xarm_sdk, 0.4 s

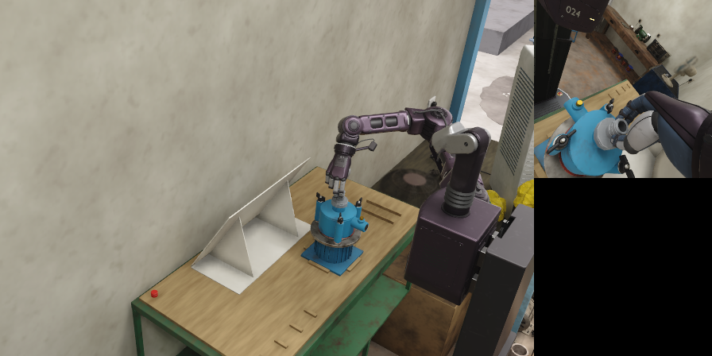R 426 -122 257, -1 -1 -100, -28 96 0, 17, tips 12 24 104, 20 54 105, 5 53 104, -8 34 55, -18 33 49. Base. Camera -239 1192 1238, 49 -68 -54, -80 -60 5
arm.set_servo_cartesian([425.8, -122.3, 257.1, -179.7, -0.5, -163.5])
arm.set_gripper_position(177)
arm.move_thumb(12.3, 24.2, 104.0)
arm.move_index(20.0, 54.2, 104.8)
arm.move_middle(5.5, 53.0, 103.9)
arm.move_ring(-8.4, 33.6, 54.6)
arm.move_little(-17.9, 32.8, 49.1)
base.move(0.0, 0.0, 0.0)

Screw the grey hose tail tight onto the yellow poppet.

arm.set_servo_cartesian([424.1, -124.4, 257.6, -179.6, -0.2, -213.6])
arm.set_gripper_position(5)
arm.move_thumb(15.3, 39.9, 99.6)
arm.move_index(19.0, 46.5, 102.8)
arm.move_middle(4.8, 46.6, 101.4)
arm.move_ring(-8.4, 33.5, 51.3)
arm.move_little(-17.0, 33.8, 46.0)
base.move(0.0, 0.1, 0.0)
